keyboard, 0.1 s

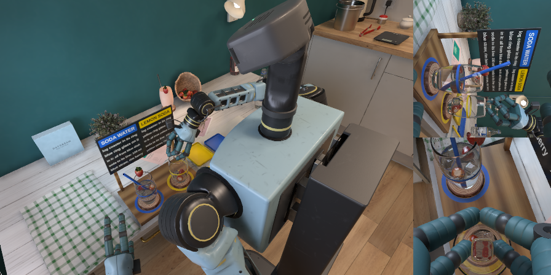R -150 647 662, -54 80 -27, -44 0 90, 0, tips 18 -8 128, 19 5 126, -19 16 130, -19 -16 131. L -271 657 353, -29 7 96, 3 -100 8, 112, tips 19 66 131, 19 -66 131, -19 -66 131, -19 66 131. Base. Camera 823, -3 65 76, 100 4 0

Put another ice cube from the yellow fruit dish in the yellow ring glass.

R> d1 f1 w1 z9 thumb 0 -2 0 index 0 2 1 middle 0 3 1 ring 0 -3 1
